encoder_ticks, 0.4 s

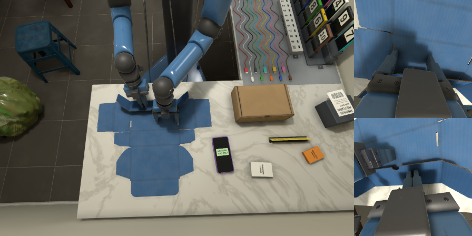R joints -22 -5 104 7 -76 6, 448 -39 35, 32 26 -91, 28 -94 -16, 6. L joints -22 7 90 -6 -88 35, 487 75 17, 18 4 -98, 23 -97 0, 80. Torso joints 727. Base. Camera 741 185 857, -30 -7 -95, -21 98 -1
1801,1986,3232,2129,1188,2122,6,1796,2122,3073,1977,1048,2447,80,727,0,0,2048

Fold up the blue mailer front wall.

1798,1991,3236,2118,1150,2128,9,1798,2121,3049,1985,1067,2443,80,726,0,0,2048
